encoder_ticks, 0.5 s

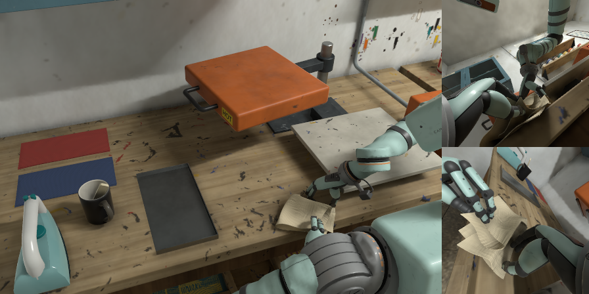R joints 102 41 -91 123 -146 62 -128, 401 50 13, 0 0 -100, 62 79 0, 30, tips 13 18 104, 18 61 105, 4 61 105. L joints 18 60 -73 136 56 72 -82, 335 105 26, 84 -49 -24, -20 12 -97, 0, tips 13 -32 105, 18 -44 106, 3 -44 106. Torso joints 184. Camera -271 556 832, 75 -24 -61, -32 -95 -1
3212,2514,1011,3452,385,2757,591,30,13,18,104,18,61,105,4,61,105,2252,2731,1216,3590,2680,2873,1120,0,13,-32,105,18,-44,106,3,-44,106,184

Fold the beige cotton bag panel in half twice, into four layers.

3211,2514,1011,3452,382,2757,592,30,13,18,105,18,60,105,4,61,105,2263,2773,1207,3593,2662,2869,1177,0,14,-44,101,17,-36,103,4,-40,104,184
